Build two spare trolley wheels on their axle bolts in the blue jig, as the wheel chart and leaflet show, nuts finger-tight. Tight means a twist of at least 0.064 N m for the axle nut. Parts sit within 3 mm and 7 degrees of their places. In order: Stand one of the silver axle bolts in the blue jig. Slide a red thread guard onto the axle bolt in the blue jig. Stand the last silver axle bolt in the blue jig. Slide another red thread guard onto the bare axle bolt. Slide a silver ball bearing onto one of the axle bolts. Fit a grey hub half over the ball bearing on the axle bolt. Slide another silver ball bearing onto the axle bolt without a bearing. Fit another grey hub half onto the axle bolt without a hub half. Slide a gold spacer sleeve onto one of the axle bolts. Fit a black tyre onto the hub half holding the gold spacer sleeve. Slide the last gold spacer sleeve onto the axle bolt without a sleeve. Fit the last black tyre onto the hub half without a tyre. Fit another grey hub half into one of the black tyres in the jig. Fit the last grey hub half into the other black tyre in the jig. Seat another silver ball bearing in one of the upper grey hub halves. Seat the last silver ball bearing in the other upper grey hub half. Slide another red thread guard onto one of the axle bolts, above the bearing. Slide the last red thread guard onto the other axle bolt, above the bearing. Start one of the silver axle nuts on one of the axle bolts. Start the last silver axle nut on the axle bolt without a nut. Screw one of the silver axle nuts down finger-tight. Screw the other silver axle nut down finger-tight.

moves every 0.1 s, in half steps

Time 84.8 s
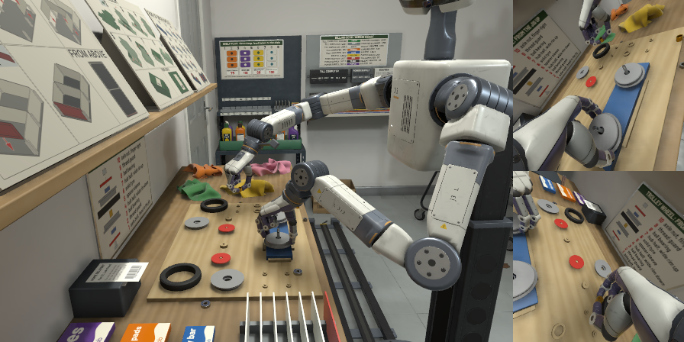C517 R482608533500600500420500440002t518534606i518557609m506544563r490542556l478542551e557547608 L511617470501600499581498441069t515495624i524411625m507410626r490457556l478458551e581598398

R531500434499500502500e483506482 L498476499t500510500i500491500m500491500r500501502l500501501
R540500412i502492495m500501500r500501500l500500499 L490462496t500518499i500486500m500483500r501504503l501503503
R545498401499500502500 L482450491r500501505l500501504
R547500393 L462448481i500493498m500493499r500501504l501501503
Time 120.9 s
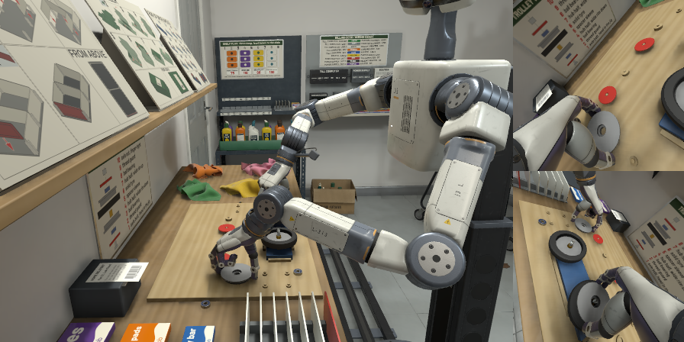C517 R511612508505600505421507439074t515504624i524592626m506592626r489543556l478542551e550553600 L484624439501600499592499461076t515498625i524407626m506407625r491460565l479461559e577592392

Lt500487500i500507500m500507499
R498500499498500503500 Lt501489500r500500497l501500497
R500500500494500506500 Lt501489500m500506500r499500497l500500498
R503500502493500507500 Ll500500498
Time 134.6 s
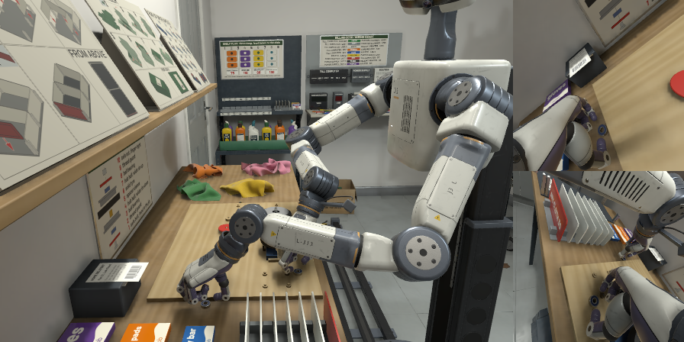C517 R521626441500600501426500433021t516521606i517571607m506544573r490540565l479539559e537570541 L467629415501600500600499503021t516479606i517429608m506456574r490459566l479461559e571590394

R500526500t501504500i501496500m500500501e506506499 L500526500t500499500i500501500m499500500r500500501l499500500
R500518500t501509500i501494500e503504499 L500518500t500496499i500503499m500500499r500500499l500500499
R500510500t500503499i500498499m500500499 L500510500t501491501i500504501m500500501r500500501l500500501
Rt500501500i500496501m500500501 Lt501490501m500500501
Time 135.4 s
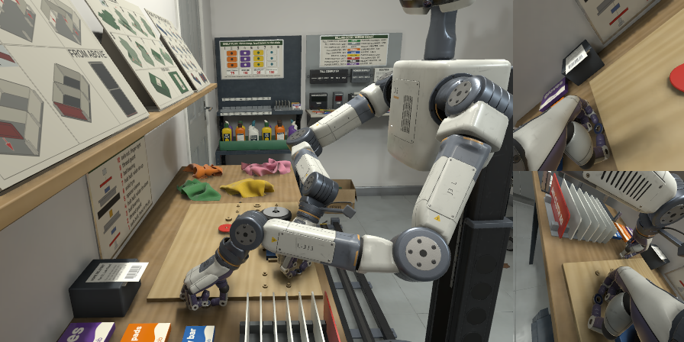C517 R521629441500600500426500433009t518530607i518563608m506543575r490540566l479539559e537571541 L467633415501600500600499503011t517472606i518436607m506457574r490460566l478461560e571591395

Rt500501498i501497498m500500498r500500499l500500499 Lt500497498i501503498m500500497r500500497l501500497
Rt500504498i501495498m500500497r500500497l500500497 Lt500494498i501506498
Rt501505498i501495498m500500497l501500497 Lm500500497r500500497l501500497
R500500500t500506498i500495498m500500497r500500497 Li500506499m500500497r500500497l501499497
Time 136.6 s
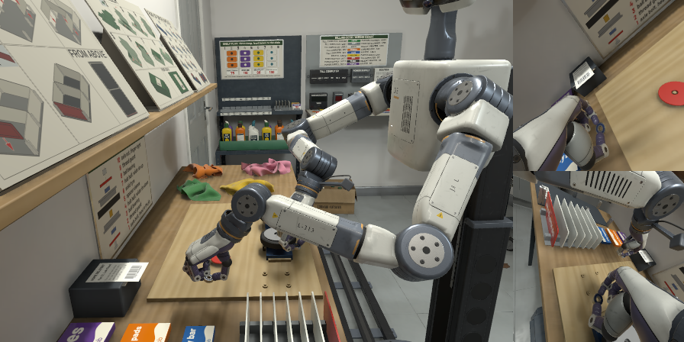C517 R520614446500600500426500433007t518531606i518562608m506544564r490541557l479540552e533564547 L469617417500600499600500495007t518469607i518438608m506456566r490458559l479459553e570587391

R485458582r500501499e494472583 L538444549500524500500m500500501
R483478600e504480601 L550464564501524498500t500497498i501505497
R479490614e515482613 L557476575501524498500t500496498m500500499r500499499l500500499
R479498623r499501499l500501500e526480622 L564490584501524498500i501506497m500500498r500499498
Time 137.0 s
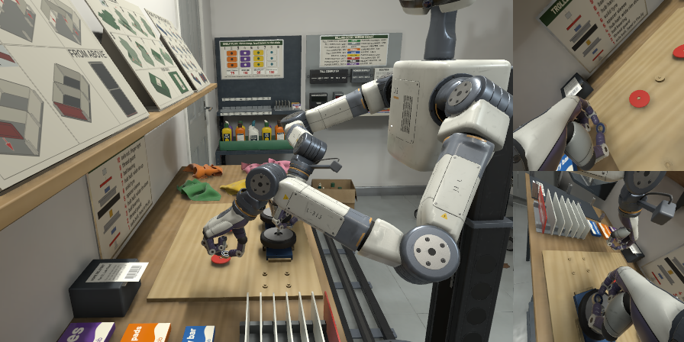C517 R516608467500600500426500433007t518531606i518562608m506545563r490542557l478541551e534560565 L479609430500600499597500477007t518469607i518438608m506456566r490458558l478459553e572587390

R479500626e536480621 L569496590500524500500t500495498i501507497m500500497l500499498
R480500624e543476618 L572502593501524498500t500494497r500499498
R480502621e549472612 L573500592501524498500
R478500620e555468606 L572500593501524498500i501507496
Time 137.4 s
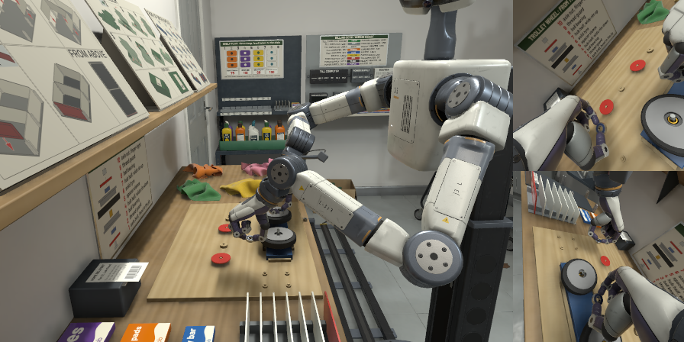C517 R513608488500600500426500433007t518531606i518562608m506545563r490542556l478542551e542555588 L491609446500600500593500463007t518469607i518439608m506456563r490457556l478458551e575591392

R480500612e556468593 L569500590500522500500m500499499
R484500591e548474571 L566500587500522500500
R488500565e535478550 L561500580500520500500
R492500535 L550502564501516498500
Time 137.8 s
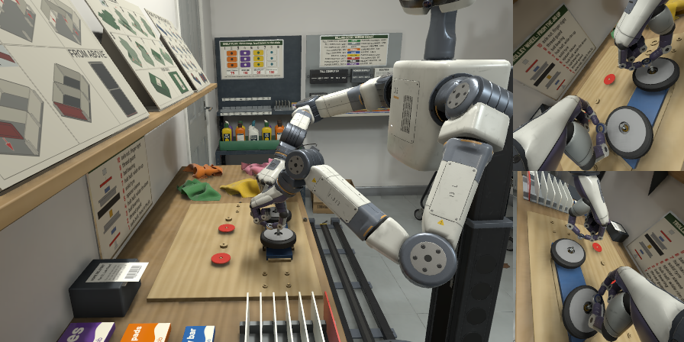C517 R509608508500600500426500433007t518531606i518562608m506545563r490542556l478542551e551550602 L505608464500600499586500449008t518469607i518439608m506455563r490457556l478458551e577595396

R495500516 L537502546501512498500
L520500524
R499500502 L509500512500504500500
hold
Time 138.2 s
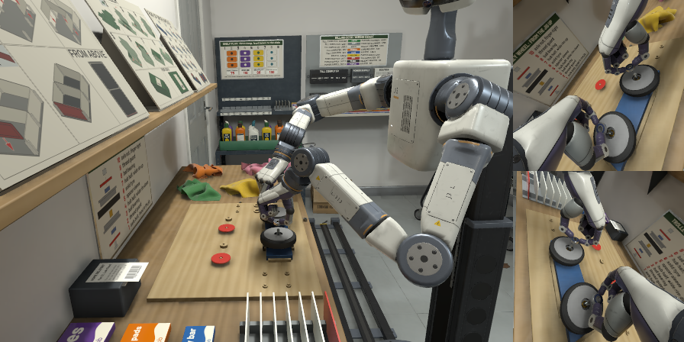C517 R509608509500600500426500433007t518531606i518562608m506545563r490542556l478542551e552549604 L509609469500600499584500445008t518469607i518439608m506455562r490457556l478458551e577596399

hold
hold
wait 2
R506508499502500501500 L501500498498500496500
R511516497503500499500 L501502498493500493500
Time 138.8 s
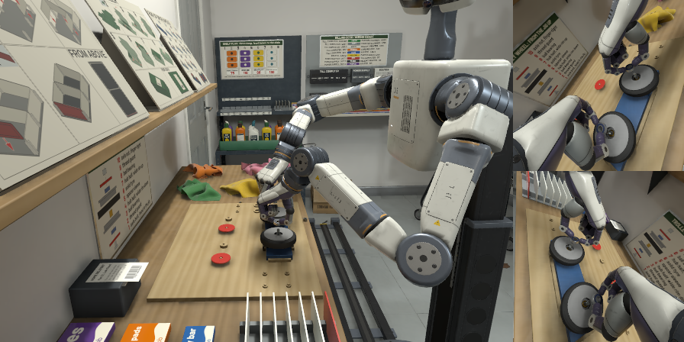C517 R510609508500600501426500433007t518531606i518562608m506545563r490542556l478542551e552549604 L509609469501600499584498445008t518469607i518439608m506455562r490457556l478458551e577596399

R513522498503500499500 L502506501487500490500
R507520500503500499500 L501510503483500485500
R503516499 L501510503482500484500
R498510499 L502508501482500484500
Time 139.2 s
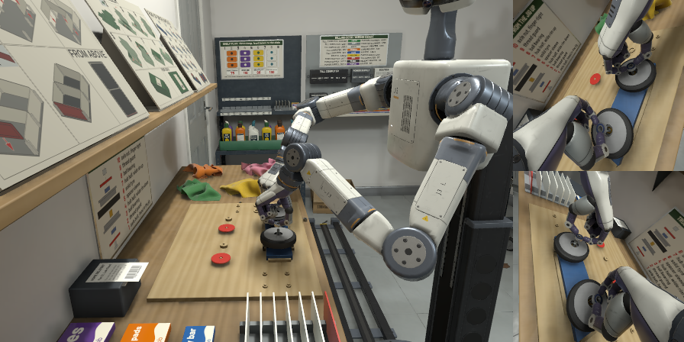C517 R511613508500600502426502433007t518531606i518562608m506545563r490542556l478542551e552551603 L510610469510599488583485446008t518469607i518439608m506455562r490457556l478458551e571594402

R498506499 L502512501486500489500
R497504501 L500512500491500492500
R500504500 L500512500
R500504500 L498506499
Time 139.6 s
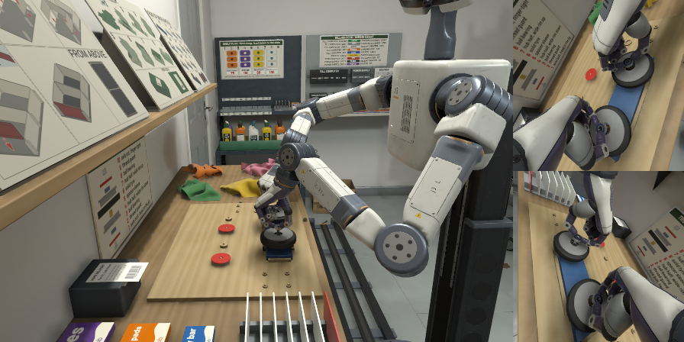C517 R511613508500600502426502433007t518531606i518562608m506545563r490542556l478542551e552552603 L510612468515597483582478447008t518469607i518439608m506455562r490457556l478458551e568593404

L497506498
R500502500t499504498i501493496r500501500 L497504498
R500502500 L498504499
L500504500
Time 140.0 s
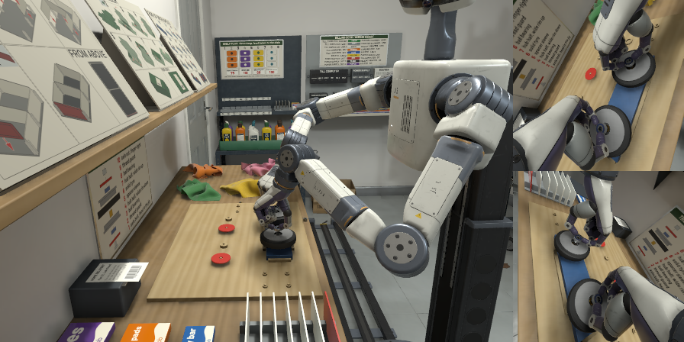C517 R511614508500600502426502433007t517531606i518562608m506545563r490543556l478542551e552552603 L510613468515597483582478447008t518469607i518439608m506455562r490457556l478458551e569594404

hold
L500504500
hold
hold
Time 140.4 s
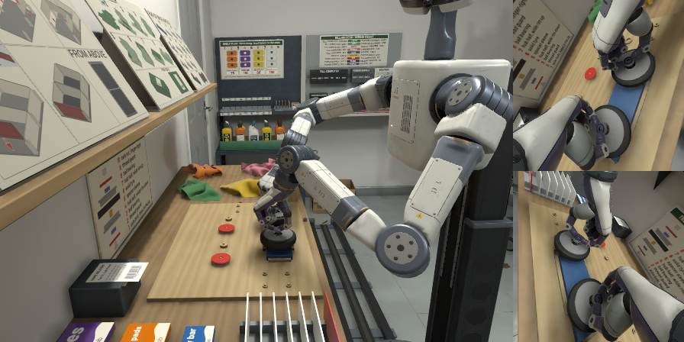C517 R511614508500600502426502433007t517531606i518562608m506545563r490543556l478542551e552552603 L510614468515597483582478447008t518469607i518439608m506455562r490457556l478458551e569594404

hold
R500508500 L500508500
R500514500 L503514499
R502514501 L503514499
R500508500t500503499i501494497 L500508500t499496498i501505498
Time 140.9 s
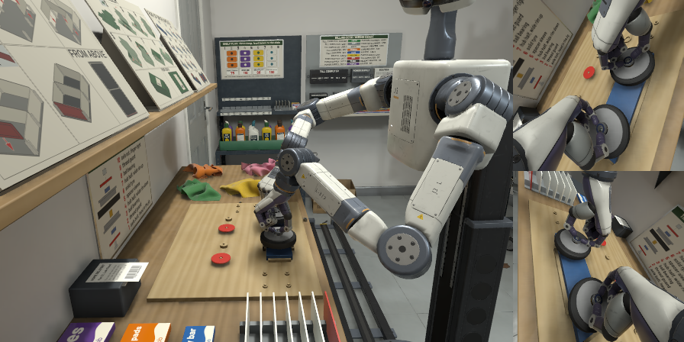C517 R511616508500600502426502433007t517531606i518562608m506545563r490543556l478542551e552553602 L510616468515597483582478447008t518469607i518439608m506455562r490457556l478458551e570594404

R500504500500504500500t500501499i500498499 L500504500500496500500t500499499i501502499
R500502500500508500500t500499500i500501500 L500502500497494501500t500501500i500499500
R500498500t500497500i500503500 L500500500497494501500t500504501i499497500
R500496500t499494502i499505500 L500498500502498501500t500506500i499494500
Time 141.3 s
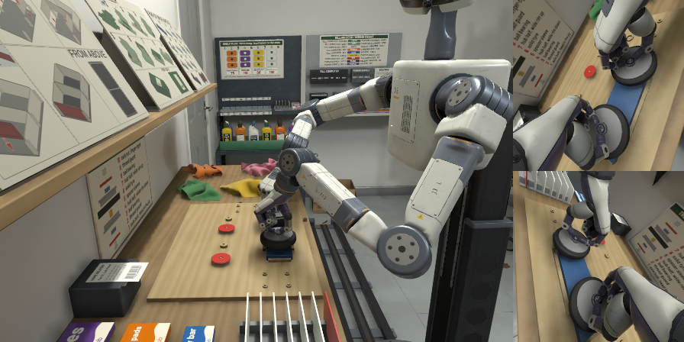C517 R511616508500600502424502435008t517531606i518563608m506545563r490543556l478542551e553554602 L510616468515597482583478449008t518470607i518439607m506455562r490457556l478458551e570594405

R501492498497496501500t499496500 L503496499510500506500t500504500i499492501m500501505r500502503l501502502
R501488498496494500500t500504500i500495500m500499511r500497510l501497509 L506494499519504514500t499501499i499494500m500502507r500501503l500501503
R501488498496494500500i501495500 L507494500524504522500m500502507r500502506l500502505
R500492500i501495500 L507494500524504522500t500494499i501505500m500500507r500501507l501501507
